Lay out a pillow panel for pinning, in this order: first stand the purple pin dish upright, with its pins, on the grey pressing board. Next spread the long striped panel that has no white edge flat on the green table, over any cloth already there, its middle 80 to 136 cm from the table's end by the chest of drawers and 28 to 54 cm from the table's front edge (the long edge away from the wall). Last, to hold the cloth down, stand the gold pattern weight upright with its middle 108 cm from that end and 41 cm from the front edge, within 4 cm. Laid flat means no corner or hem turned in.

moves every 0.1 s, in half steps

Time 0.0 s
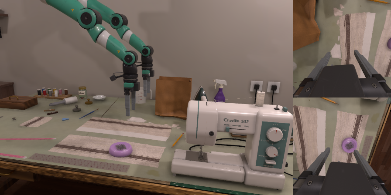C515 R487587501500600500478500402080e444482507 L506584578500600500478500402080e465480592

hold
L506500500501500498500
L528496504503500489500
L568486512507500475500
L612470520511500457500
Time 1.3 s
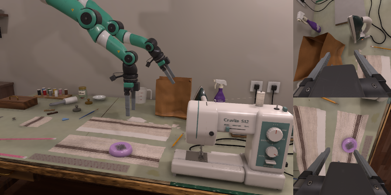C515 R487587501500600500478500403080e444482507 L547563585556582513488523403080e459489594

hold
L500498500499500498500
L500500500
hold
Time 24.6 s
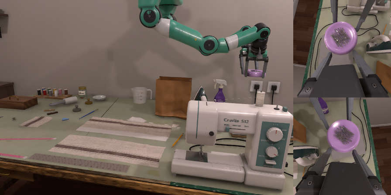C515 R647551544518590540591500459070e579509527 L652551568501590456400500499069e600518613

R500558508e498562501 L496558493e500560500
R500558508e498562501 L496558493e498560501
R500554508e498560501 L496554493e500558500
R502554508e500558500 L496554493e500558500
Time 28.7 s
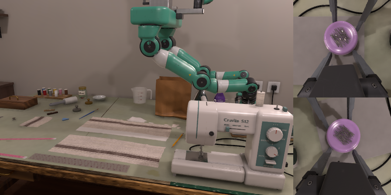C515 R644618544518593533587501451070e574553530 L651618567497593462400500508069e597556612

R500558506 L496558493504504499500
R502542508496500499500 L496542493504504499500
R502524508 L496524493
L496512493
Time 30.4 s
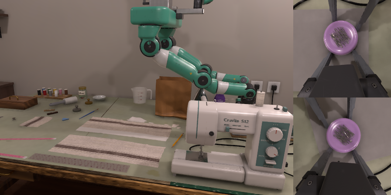C515 R644625544518594530587499450070e575551531 L651625567498594465400501509068e598553610

hold
hold
R499500504502498499510 L494502495499502502511
R499500502 L495500497
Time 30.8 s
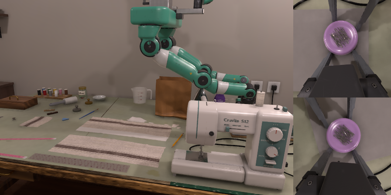C515 R644625544518594530587499450070e575551531 L651625567498594465400501509068e598553610

R496498499 L495500504
R493496492502498499500 L496496509
R491476484506498498500 L499478519494502502500
R491452482509500495500 L502452522490500501500
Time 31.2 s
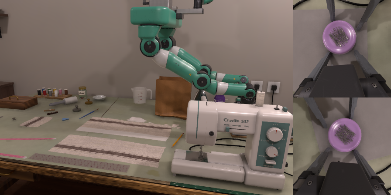C515 R643624543518593531587500451080e574553530 L650624567497593464400500509079e598554611

R491420478514500492500 L504420520484500501500
R494396479516500491500 L504394515482500501500
R497378476 L507378508
R501370475 L511370503492502502500
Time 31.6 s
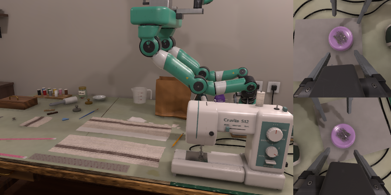C515 R642609539522590538587499451080e570558526 L651609570497590456400501509079e597558615

R503366474504500499500 L515366500
R505368476 L515368500
R506378477 L512380499
R505396480 L510398499
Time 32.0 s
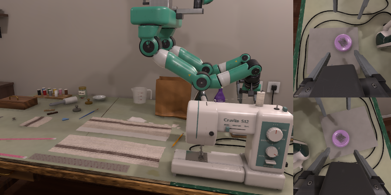C515 R643588535523589539587499450080e573551523 L654588570496589455400501510079e602550615

R502430487 L506432498
hold
L500488500
hold
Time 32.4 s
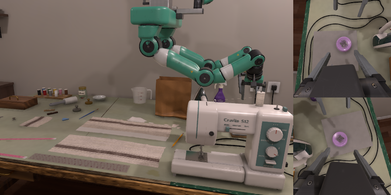C515 R643580534523589539587500451080e576547522 L654580570496589455400500510079e604545614

hold
L500500500
R500496500 L500496500
R500484500e500484500 L500484500e500486500
R500466500e500466500 L500466500e500468500
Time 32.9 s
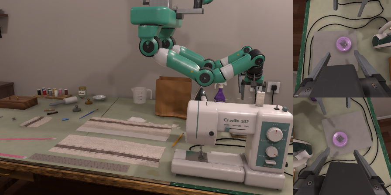C515 R643579534522589539587500451080e576546522 L654579570496589455400500510079e605545614

R500446500e500450500 L500448500e500452500
R500436500e502440499 L500436500e502442499
R500436500e502440499 L500436500e502442499
R500442500e502442499 L500440500e500444500
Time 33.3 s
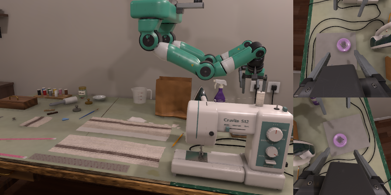C515 R643570534523589539587500451080e576538522 L654570570496589455400500510079e605536614

R500446500e500444500 L500446500e500446500
R500444500e500444500 L500444500e500444500
R500444500e500444500 L500444500e500446500
R500452500e498448501 L500452500e498450501
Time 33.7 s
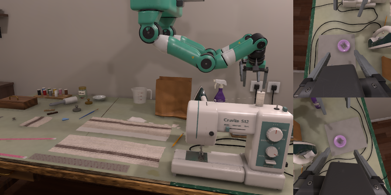C515 R643562534523589539587500451080e576529522 L654562570496589455400500510079e605527614

R500468500e496460501 L500468500e496462501
hold
hold
hold
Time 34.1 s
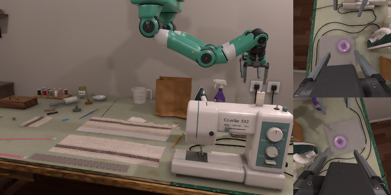C515 R643557534523589539587500451080e576524522 L654557570496589455400500510079e604522614

hold
hold
B497498504
B493496511
B489493519
